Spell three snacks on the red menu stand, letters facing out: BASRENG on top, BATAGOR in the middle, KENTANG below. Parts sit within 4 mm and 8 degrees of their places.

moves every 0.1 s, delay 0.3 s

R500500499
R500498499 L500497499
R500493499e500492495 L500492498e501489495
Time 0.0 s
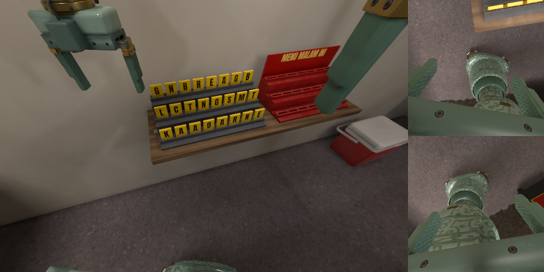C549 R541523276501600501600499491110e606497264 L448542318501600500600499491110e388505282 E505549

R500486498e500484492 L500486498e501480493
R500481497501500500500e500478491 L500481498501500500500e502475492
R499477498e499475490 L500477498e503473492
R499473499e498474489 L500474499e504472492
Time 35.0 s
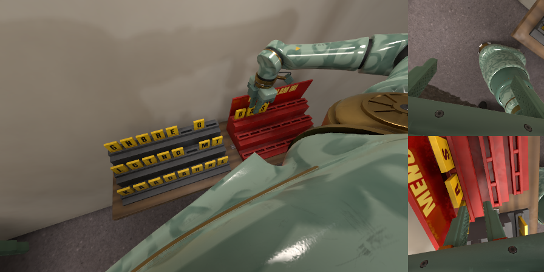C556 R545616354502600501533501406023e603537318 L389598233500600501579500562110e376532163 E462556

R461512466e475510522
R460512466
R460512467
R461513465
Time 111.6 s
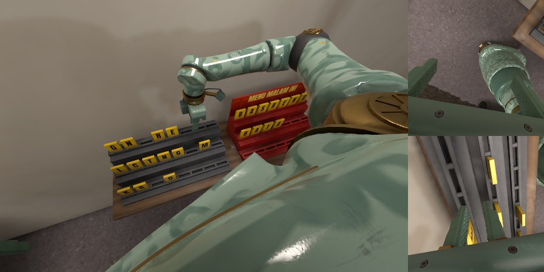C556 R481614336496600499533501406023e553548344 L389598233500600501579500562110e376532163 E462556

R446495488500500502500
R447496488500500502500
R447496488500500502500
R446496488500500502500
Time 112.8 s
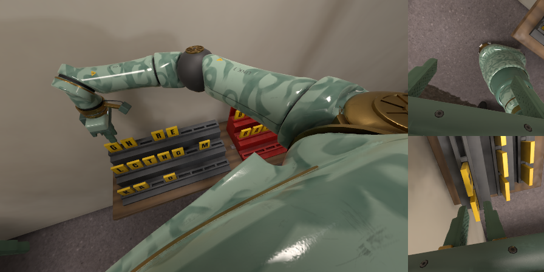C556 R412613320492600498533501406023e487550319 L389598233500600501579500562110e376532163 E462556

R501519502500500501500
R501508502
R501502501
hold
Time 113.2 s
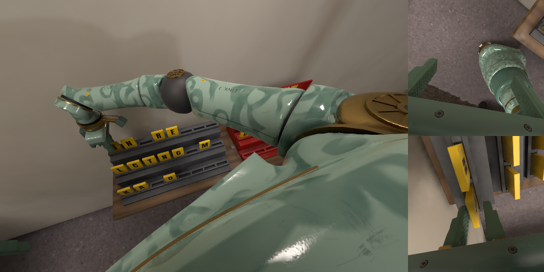C556 R408626320491600498533501406023e484556313 L389598233500600501579500562110e376532163 E462556

hold
R500500500500500500477
hold
hold
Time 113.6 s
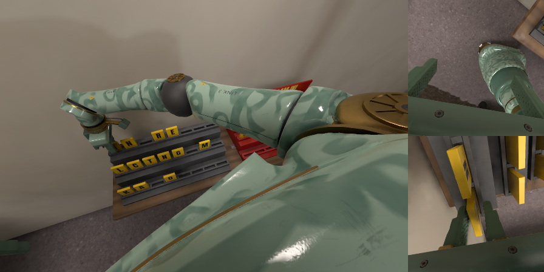C556 R408627320491600498533502406023e484557313 L389598233500600501579500562110e376532163 E462556

hold
R501499499
R500496500
R500492501
R500486501
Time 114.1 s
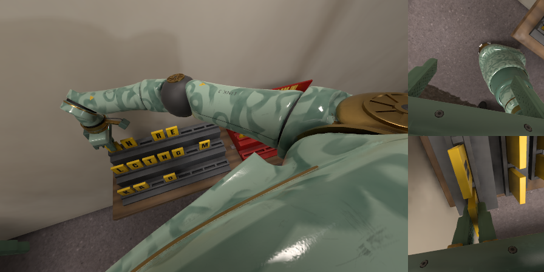C556 R408627320491600499533502406008e484557313 L389598233500600501579500562110e376532163 E462556

R501478499
R502467498
R504463495
R509466490
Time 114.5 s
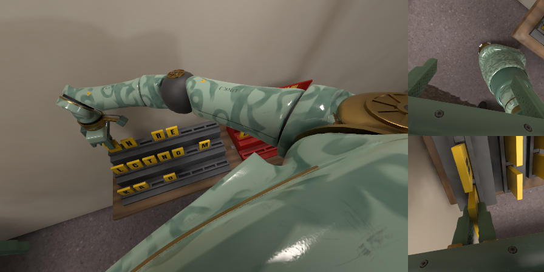C556 R408621321491600499533502406008e485553315 L389598233500600501579500562110e376532163 E462556

R518475489
R533485497e530497528
R545494504
R551501509
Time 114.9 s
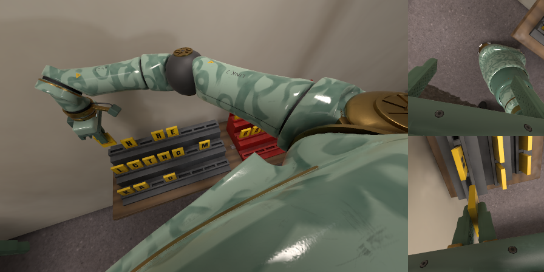C556 R412607317490600499533502406008e490546323 L389598233500600501579499562110e376532163 E462556

R554504511
R554504512500500499500
R554504512
R554505512
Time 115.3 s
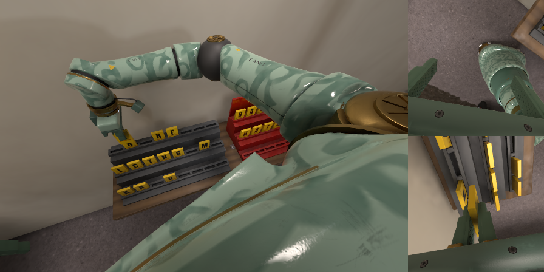C556 R433607320490599498533502406008e510547337 L389599233500600501579499562110e376532163 E462556

R554505512
R554504513
R554504513
R554505512
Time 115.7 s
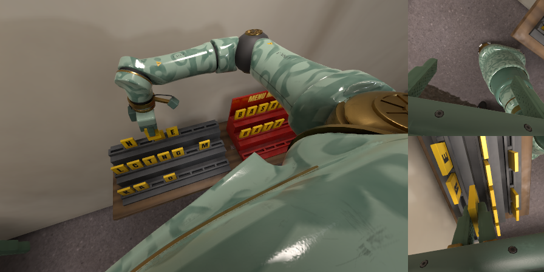C556 R456608325490599498533501406008e532547344 L389599233500600501579499562110e376532163 E462556

R554505512
R553504513
R553504513
R553504512
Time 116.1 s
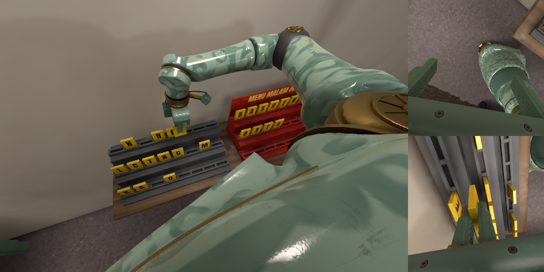C556 R480610330490599498533501406008e556546344 L389599233500600501579499562110e376532163 E462556

R553504512
R553504512
R553504512
R552503512
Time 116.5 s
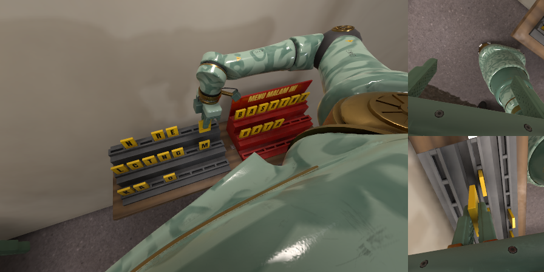C556 R503612336491600497533500406008e580543336 L389599233500600501579499562110e376532163 E462556

R552503512
R552503512
R552503512500500499500
R552503512
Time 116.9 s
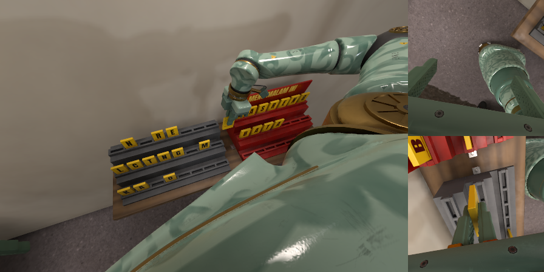C556 R526613341491600497533500406008e599539323 L389599233500600501579500562110e376532163 E462556

R552503512
R553503512e518494471
R553503512
R552502511
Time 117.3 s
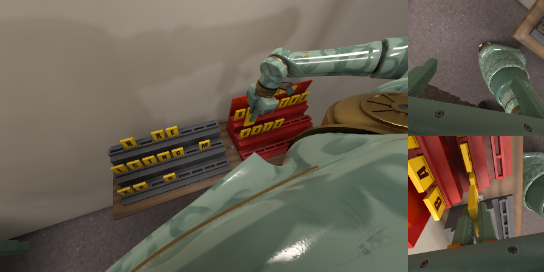C556 R550615346491600496533499406008e610533309 L389599233500600501579500562110e376532163 E462556

R552502511
R552503512
R552503513e505499489
R551504514
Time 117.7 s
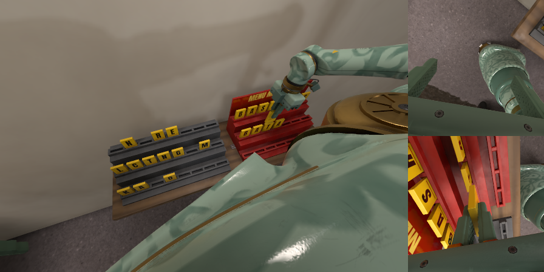C556 R573616351491600496533499406008e615530299 L389598233500600501579500562110e376532163 E462556

R544507514
R531513516
R517519517
R505528515501500500500
